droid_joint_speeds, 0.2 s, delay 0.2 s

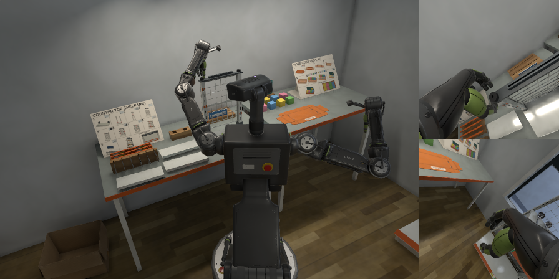R joints 143 113 -97 115 67 -99 21, 290 -581 1006, 7 -5 -100, 86 -50 8, 42, tips 15 18 124, 24 75 125, 6 75 125, -10 40 66, -21 39 59. L joints 124 30 -85 50 70 -100 43, 598 312 1206, 0 0 -100, -87 -49 0, 40, tips 15 -19 124, 24 -74 125, 6 -74 125, -10 -40 66, -22 -39 60. Torso joints 311. Base. Camera -1066 41 1798, 84 13 -53, 11 -99 -7

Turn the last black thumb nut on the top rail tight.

[0.00, 0.00, 0.00, 0.00, 0.00, 0.00, 0.00, 0.56, 0.000, 0.000, 0.000, 0.000, 0.000, 0.000, 0.000, 0.000, 0.000, 0.000, 0.000, 0.000, 0.000, 0.000, 0.000, -0.06, 0.09, 0.01, 0.18, -0.01, 0.01, 0.09, 0.58, 0.000, 0.000, 0.000, 0.000, 0.000, 0.000, 0.000, 0.000, 0.000, 0.000, 0.000, 0.000, 0.000, 0.000, 0.000, 0.000, 0.000, 0.000, 0.00]
